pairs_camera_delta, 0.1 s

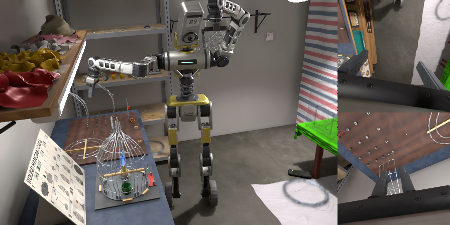R -477 -110 1756, -21 89 40, -8 39 -92, 27. L 244 -355 1497, 5 92 38, 100 -5 -3, 110. Base. Camera 791, -6 -92 -38

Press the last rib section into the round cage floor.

R: position x=-42 y=-7 z=+31 rotation rx=-0.9 ry=-11.8 rz=-4.2 | L: position x=+0 y=+0 z=+0
